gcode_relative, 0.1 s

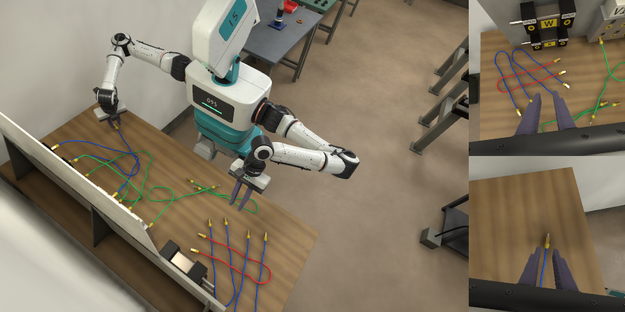R 325 -469 62, -11 -30 -95, -94 33 0, 26. L 400 301 240, 36 0 -93, 0 -100 0, 26. Base. Camera 767 444 1095, -51 -26 -82, -56 83 9

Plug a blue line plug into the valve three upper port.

T1 G91 G1 X-0.4 Y-0.1 Z-1.0
